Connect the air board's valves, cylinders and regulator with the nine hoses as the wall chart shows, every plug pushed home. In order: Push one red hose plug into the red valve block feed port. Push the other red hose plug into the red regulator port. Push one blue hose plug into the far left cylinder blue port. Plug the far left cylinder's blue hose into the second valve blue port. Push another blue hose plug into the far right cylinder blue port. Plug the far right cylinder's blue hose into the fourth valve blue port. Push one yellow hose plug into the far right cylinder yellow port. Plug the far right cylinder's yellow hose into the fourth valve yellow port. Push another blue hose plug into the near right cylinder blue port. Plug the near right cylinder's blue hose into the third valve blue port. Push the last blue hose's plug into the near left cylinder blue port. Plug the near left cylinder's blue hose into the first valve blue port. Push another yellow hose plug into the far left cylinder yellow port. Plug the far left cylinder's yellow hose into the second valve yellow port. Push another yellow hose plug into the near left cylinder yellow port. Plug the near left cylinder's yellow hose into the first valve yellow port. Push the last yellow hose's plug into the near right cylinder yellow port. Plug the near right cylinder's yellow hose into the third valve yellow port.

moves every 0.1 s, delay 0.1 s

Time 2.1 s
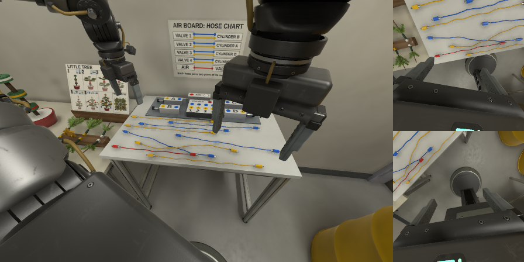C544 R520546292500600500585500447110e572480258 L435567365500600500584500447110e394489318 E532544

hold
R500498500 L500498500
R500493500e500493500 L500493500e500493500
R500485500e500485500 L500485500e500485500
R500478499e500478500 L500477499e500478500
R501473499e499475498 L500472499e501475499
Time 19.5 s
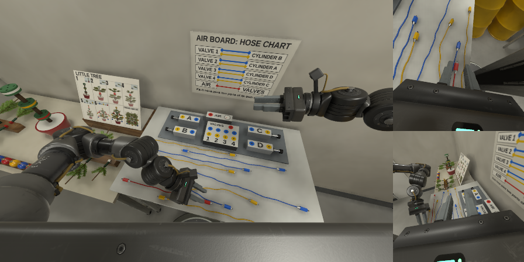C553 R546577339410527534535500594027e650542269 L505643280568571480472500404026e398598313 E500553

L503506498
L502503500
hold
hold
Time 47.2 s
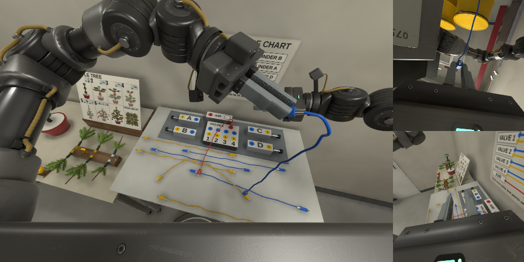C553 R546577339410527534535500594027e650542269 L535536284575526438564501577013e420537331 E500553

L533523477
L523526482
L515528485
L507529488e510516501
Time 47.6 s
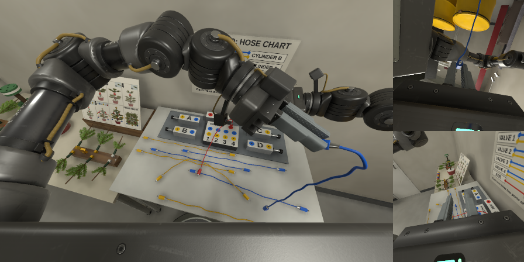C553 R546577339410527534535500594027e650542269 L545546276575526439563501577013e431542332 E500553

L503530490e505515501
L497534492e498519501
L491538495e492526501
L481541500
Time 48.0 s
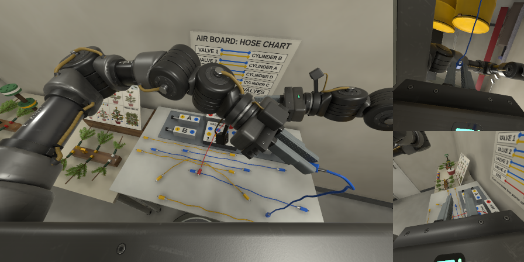C553 R546577339410527534535500594027e650542269 L545559273575525439563500577013e431550333 E500553

L472541504
L465540506
L462537507
L461536507
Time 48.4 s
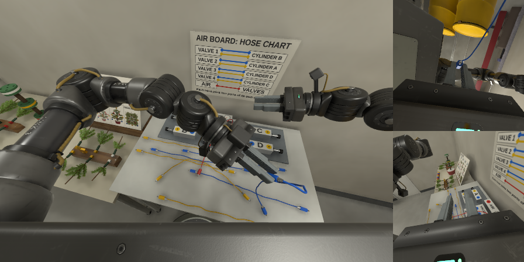C553 R546577339410528534535500594027e650542269 L533574275575525439563500578013e418561331 E500553

L461535507
L460536507501500502500
L460535508502499503500
L459535509504497505500e458502484
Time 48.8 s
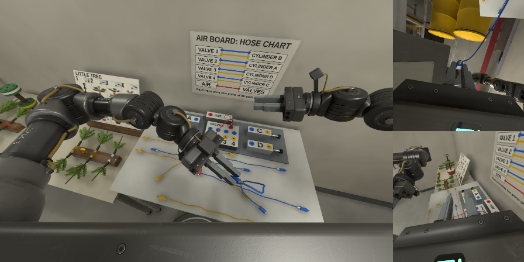C553 R546577339410527534535500594027e650542269 L518588278575527440562500578013e401569325 E500553

L459535509505496507500
L459536509506495509500
L460536509507494510500
L459537510507494511500
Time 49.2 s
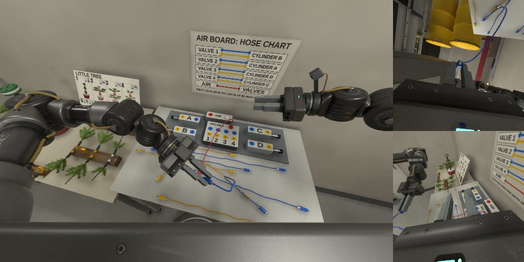C553 R546577339410527534535500594027e650542269 L502602282575539448557501582013e386568319 E500553

L459536510507493511500
L459537510507493511500e470493480
L459536510507493511500
L459536510506494512500
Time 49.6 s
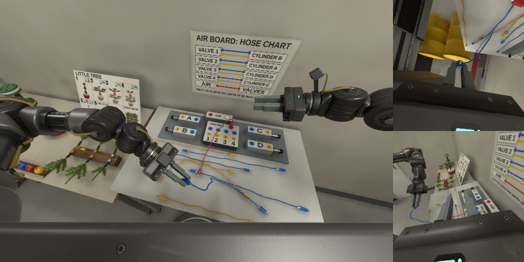C553 R546577339410527534535500594027e651542269 L486616286573554459549500587013e373566311 E500553

L458536510506494512500
L458536510506493512500
L458536510505493512500
L458536509505494512500
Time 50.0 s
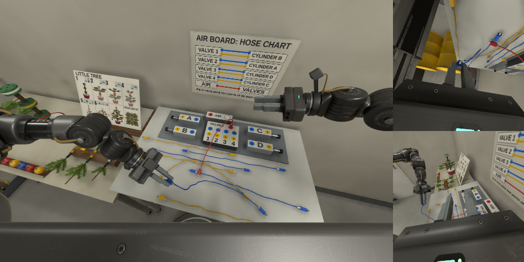C553 R546577339410527534535500594027e650542269 L470630290567568470541500591013e364566302 E500553

L459536510504494511500
L462534509504495510500
L467532508503496508500e488503484
L471529506e490502486
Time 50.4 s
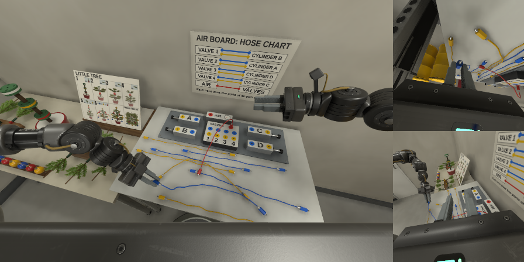C553 R546577339410527534535500594027e650542269 L455643294559577478534500594013e358568294 E500553

L475527505501499502500
L478524504500499501500
L480522504
L484518503
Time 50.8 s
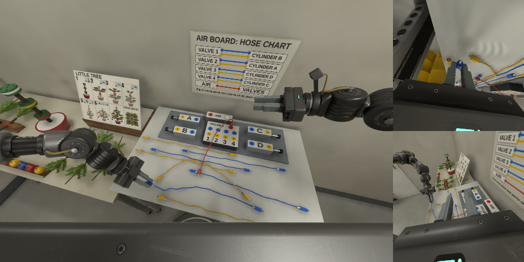C553 R546577339410528534535500594027e650542269 L446653296558579479533501594013e355569289 E500553

L488515503
L492511502
L495509501
L497507500
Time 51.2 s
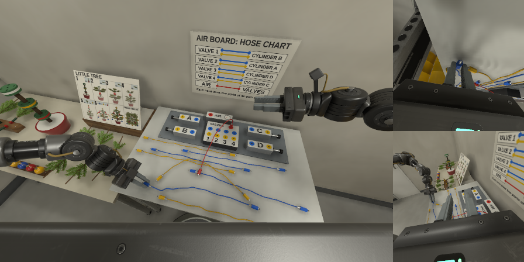C553 R546577339410528534535500594027e650542269 L442658297558579479533501594013e354571288 E500553

L499505500
hold
L500501500500500500514
hold
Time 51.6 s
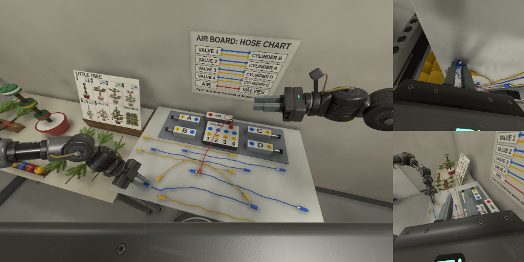C553 R546577339410528534535500594027e650542269 L442659297558579479533501594017e354572288 E500553

hold
hold
L500499500
L500494500
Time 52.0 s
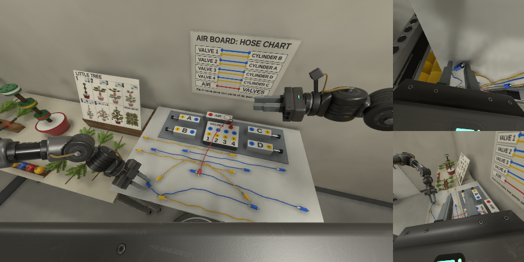C553 R546577339410527534535500594027e650542269 L442659297558579479533501594027e354572288 E500553

L500489500
L500491500
L500496500
hold
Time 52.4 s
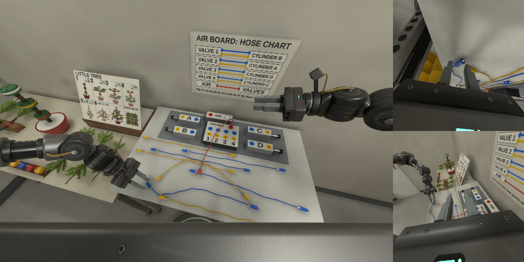C553 R546577339410527534535500594027e650542269 L442656297558579479533501594027e353570287 E500553

hold
R497503496500500500511 L500488500
R493506491500499500500 L501476501499498500500
R488510484500498499500 L504466503494490501500
R485513480500495498500 L507464505488480502500
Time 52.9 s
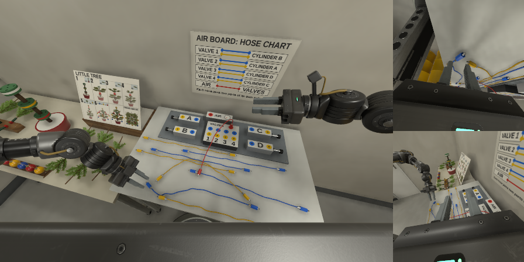C553 R544579336410528533534500594038e650543269 L442649297559578480529503596027e352567286 E500553

R481517475499491496500 L509469507481470503500e496487497
R478521471498487494500 L509477508476463503500e496490496
R474524467498482492500 L509483508473460503500
R473528464498478490500 L508486508472459502500
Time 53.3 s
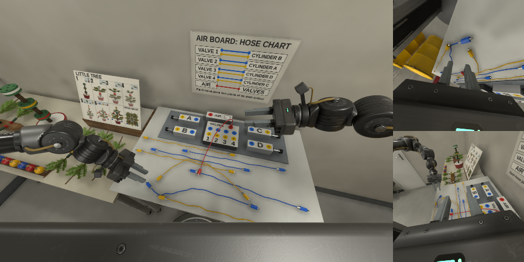C553 R535587325408535518519500598038e647542276 L446639300563576485484532593027e350563285 E500553

R472529464499475488500e478496540 L508487508472459502500
R472530466500475488500e473497544 L509488509471459501500
R472532469501474488500e464495550 L510487509471459500500
R472534472502475489500e457493552 L510489509471460499500
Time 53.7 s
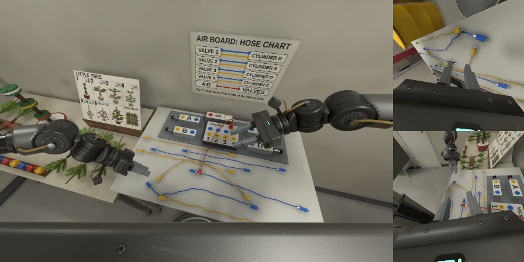C553 R524599312413549488486500599038e637541293 L449634303568573492441560554027e349562283 E500553

R472536478503475489500 L510489510471460498500
R472538485504475489500 L510489510470461497500
R475539497505475489500 L510489510469461496500
R477539507506476490500 L511490511469461495500e500499501
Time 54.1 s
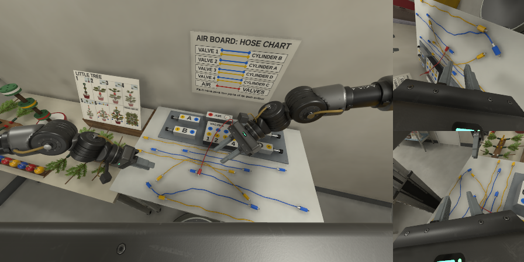C553 R514613306430561463453500588038e617540313 L453630307572570501431572492027e349563282 E500553

R480538514505479491500 L511490511469461494500e501498502
R482536517505483493500 L512490511469462494500
R485533515503489496500 L512490510469463493500
R488530512502495498500 L512491511469463491500
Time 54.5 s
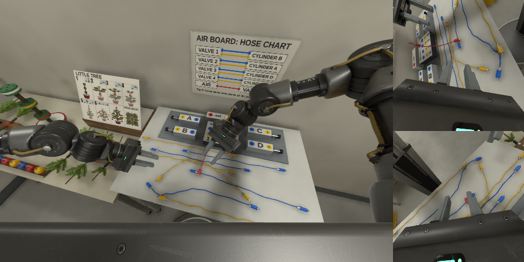C553 R507628312446570452434500575038e595542325 L458626311574566510456560433027e350563284 E500553

R492525507501498499500e481513508 L512491511469463490500
R494521505e486512505 L512491512469463489500
R495516502e491509504 L513490513469464489500
R496514500 L514490514470465488500
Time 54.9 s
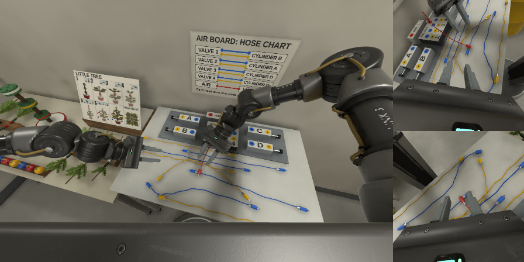C553 R504636314448570451432500573038e588547327 L462623316575562520504527404027e351564286 E500553

R498510500 L515490514476473490500
R499508499 L514491513484482492500
R500505499 L511494509492491496500
R500504499 L506496506497496498500
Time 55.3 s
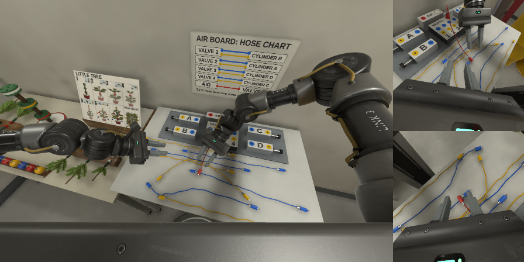C553 R503640314448570452432500574038e587550328 L468620321576560526532501405027e354565291 E500553

L503498502499499500500
hold
hold
hold
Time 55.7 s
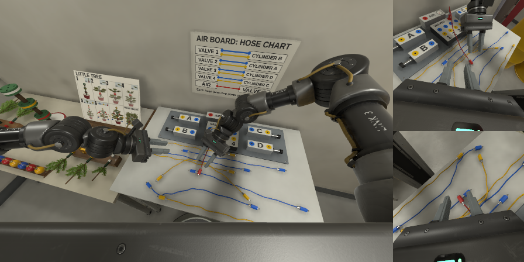C553 R503640314448570452432500574038e587550328 L469619321575560526533500406027e355565292 E500553

R499507498503498498495e495504503
R497516496505495495500e486509504
R497523494508491493500
R497526494509489492500 L499500500
R497525496508491493500e474509504
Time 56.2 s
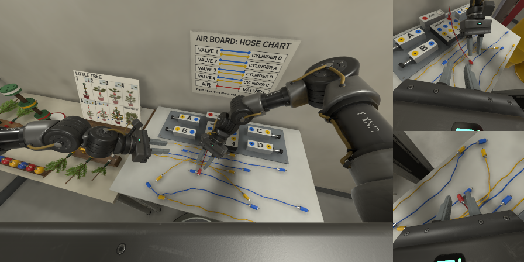C553 R502646312456577453427500568033e579552329 L468619321575560526533500406027e355564292 E500553

R498526496505495495500e483518502
R499521497
R500517498
R500510500
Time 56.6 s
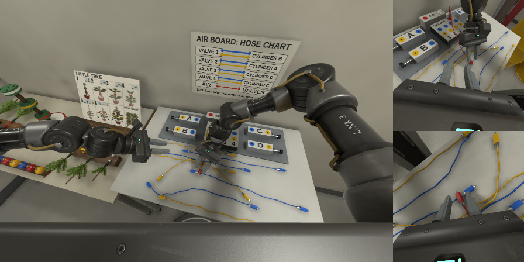C553 R501656311464582455422500563033e575558330 L468619321575560526533500406027e355565292 E500553

R499506500
hold
R500501499500500500467
hold
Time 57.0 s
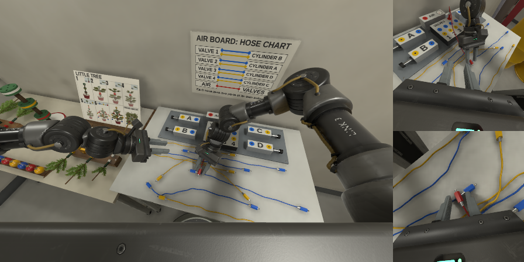C553 R501658311464582456422500563033e574560330 L468619321575560526533500406027e355565292 E500553

hold
hold
hold
hold
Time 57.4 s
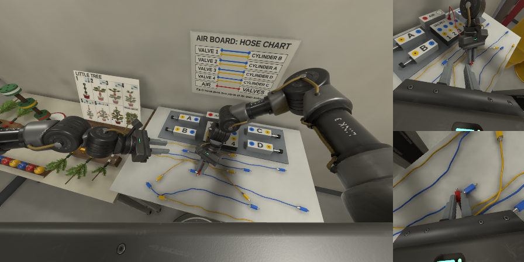C553 R501658311464582455422500563012e574560330 L468619321575560526533500406027e355565292 E500553

hold
hold
R500500500500500500515
R500500500500500500510
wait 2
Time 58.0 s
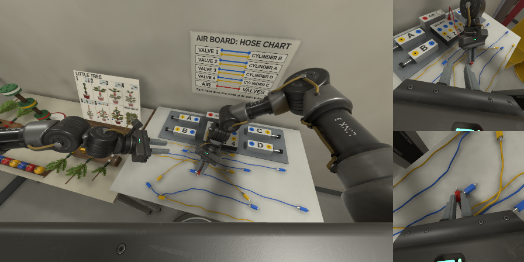C553 R501658311464582455422500563023e574560330 L468619321575560526533500406027e355565292 E500553

hold
R500501500
R500503500
hold
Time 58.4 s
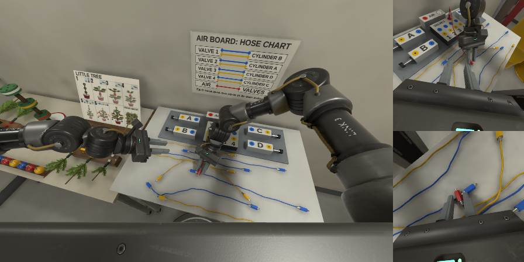C553 R501658311464582455422500563022e574560330 L468619321575560526533500406027e355565292 E500553

hold
hold
R500500500500500500478
hold
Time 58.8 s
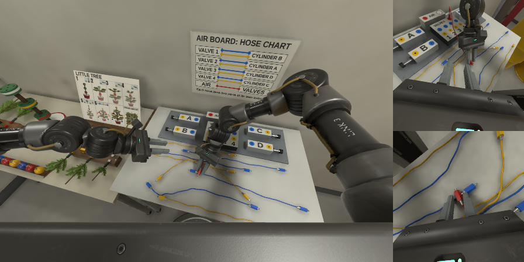C553 R501659311464582455422500563022e574560330 L468619321575560526533500406027e355565292 E500553

hold
hold
hold
hold
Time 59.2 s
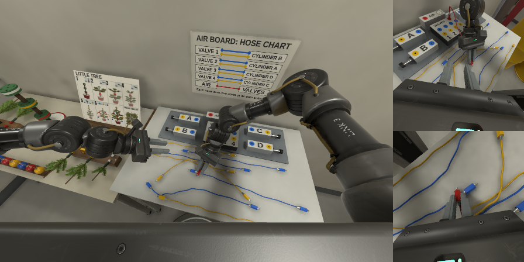C553 R501659311464582455422500563012e574560330 L468619321575560526533500406027e355565292 E500553

hold
hold
R500489500
R501476501501499501500
R502460506503494503500
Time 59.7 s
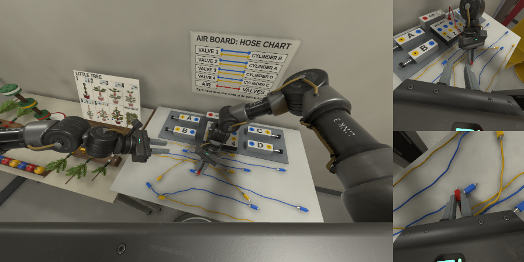C553 R501656311464582456422500563012e575558330 L468619321575560526533500406027e355565292 E500553

R504452513505488507500
R506449522510479514500
R508451528514473522500e520458495
R507457532518475528500e530469491
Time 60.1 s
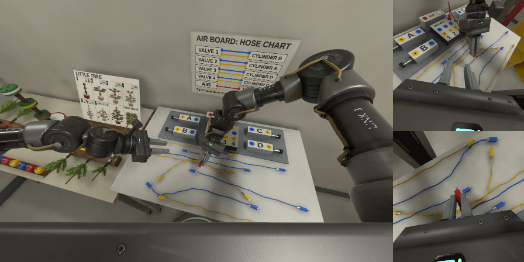C553 R503638317462582457413484546012e581543329 L468619321575560526533500406027e355565292 E500553

R506461534521481531500
R506465537525490531500
R506466540529498529500
R507469542534503524500
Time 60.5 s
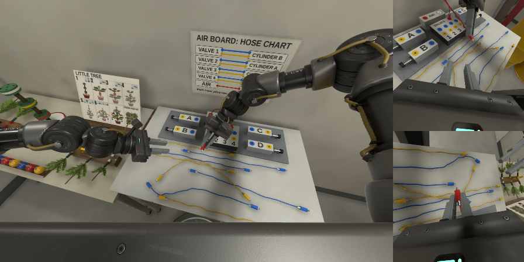C553 R505623331440574470421441514012e599537323 L468619321575560526533500406027e355564292 E500553

R508470544538505518500
R509471547543506510500e531493482
R511474549544508501500
R513478550544508491500
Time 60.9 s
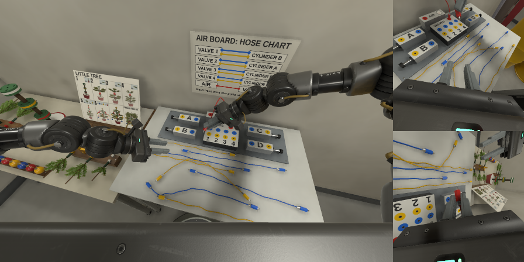C553 R509612348425565511434427482012e611536316 L468619321575560526533500406027e355565292 E500553

R514482552542509483500
R514490553537509474500e473481511
R514499554530512468500e454479519
R513516555518519465500
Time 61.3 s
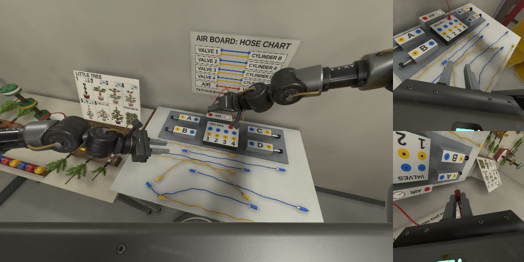C553 R514606368445564553417462459012e604529319 L468619321575560526533500406027e355565292 E500553

R511532553507526468500
R507545546499529478500
R504551536495527488500
R503550523495518496500
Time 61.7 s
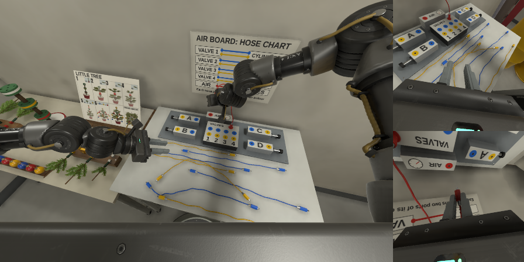C553 R519619387489572568401498486012e573532329 L469619321575560526533500406027e356565292 E500553

R503543514498509499500e481540507
R503532507e496533504
R500523503
R499515501
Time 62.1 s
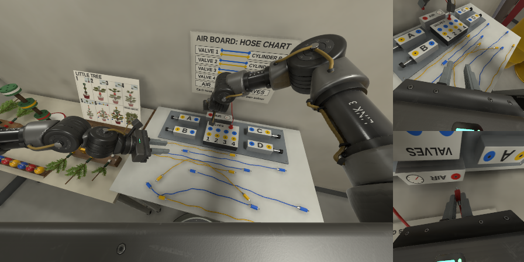C553 R519634393499574567400500498012e567545331 L468619321575560526533500406027e355565292 E500553

R498509500
R500505500
hold
R501500500
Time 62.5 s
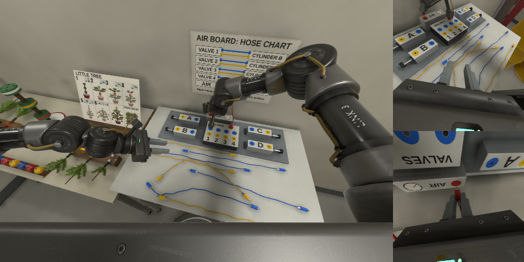C553 R519637393499574567400500498012e568546331 L468619321575560526533500406027e355565292 E500553

hold
hold
hold
R500500499
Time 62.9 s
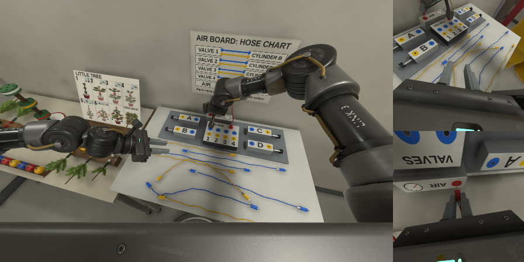C553 R519637393499574567400500498012e567546331 L468619321575560526533500406027e355565292 E500553

R500502499
R499504498
R499506499
R499506499
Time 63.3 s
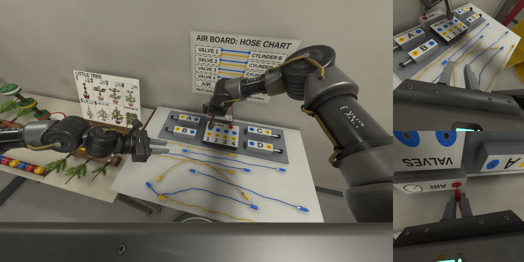C553 R519638393499574567400500498012e567547331 L468619321575560526533500406027e355565292 E500553

R500506500
R500506499
R500506499
R500507499
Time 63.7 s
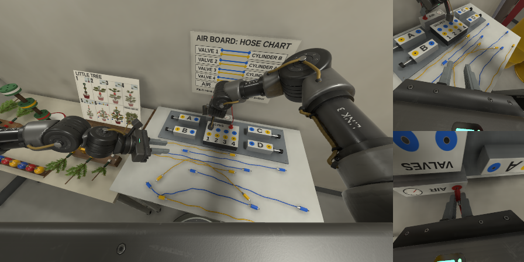C553 R519640393499574567400500499012e567549331 L468619321575560526533500406027e355565292 E500553

R500508499
R500510499
R500511499
R500513499e502511500
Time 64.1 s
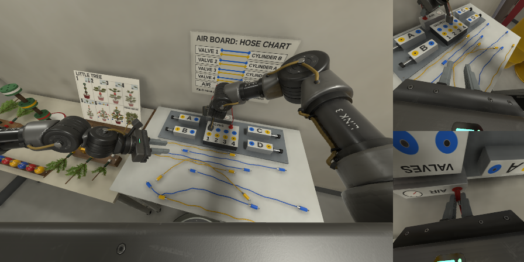C553 R519642393499573568400500499012e567550331 L468619321575560526533500406027e355565292 E500553

R500512499e505515499
R500501500499500500500e499499500
hold
hold
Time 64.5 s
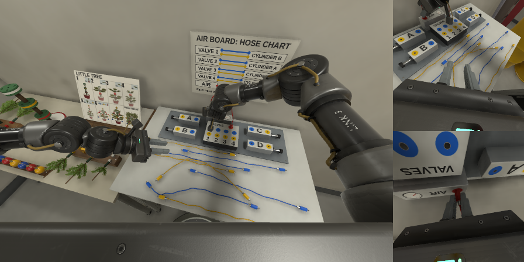C553 R519641393499573568400500499012e566550331 L468619321575560526533500406027e355564292 E500553

hold
hold
hold
R500500499498500500500
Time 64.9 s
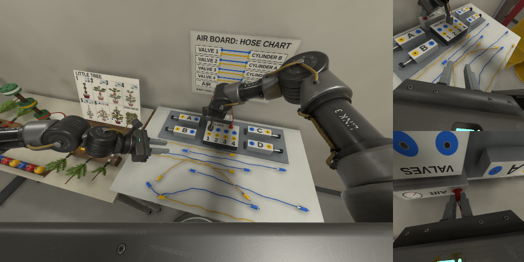C553 R519642393499573568400500499012e566550331 L468618321575560526533500406027e355564292 E500553

R500499499
hold
hold
R500499499500500501514
R500499499500500500513
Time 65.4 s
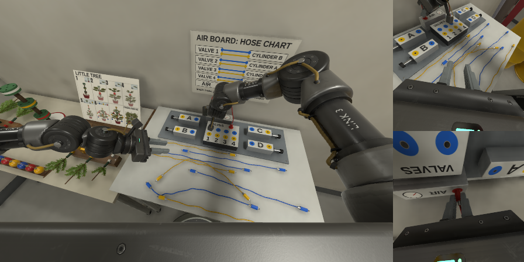C553 R519641393499574567400500499012e567550331 L468619321575560526533500406027e355564292 E500553

hold
hold
R500498499 L499499500
R500490493 L492492503
